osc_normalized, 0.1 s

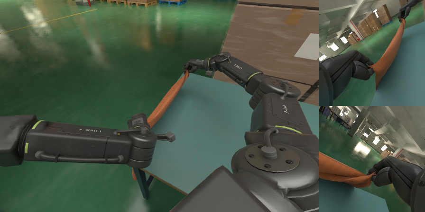R 587 -563 141, 41 20 -89, 86 22 45, 0, tips 7 44 100, 19 44 105, 2 51 108, -10 40 102, -23 42 92. L 399 -182 141, 24 -25 -94, -92 25 -30, 0, tips 13 -45 100, 18 -52 106, 2 -43 104, -11 -42 103, -23 -43 92. Base. Head -35 45. Camera 120 -50 561, 58 -40 -71, -57 -82 0

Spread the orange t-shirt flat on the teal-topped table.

[-0.011, -0.007, -0.007, 0.002, 0.013, 0.005, 1.00, 0.000, 0.000, 0.000, 0.000, 0.000, 0.000, 0.000, 0.000, 0.000, 0.000, 0.000, 0.000, 0.000, 0.000, 0.000, -0.006, -0.007, -0.004, 0.012, 0.000, -0.011, 1.00, 0.000, 0.000, 0.000, 0.000, 0.000, 0.000, 0.000, 0.000, 0.000, 0.000, 0.000, 0.000, 0.000, 0.000, 0.000, 0.000, 0.000, 0.000, 0.000, 0.000]
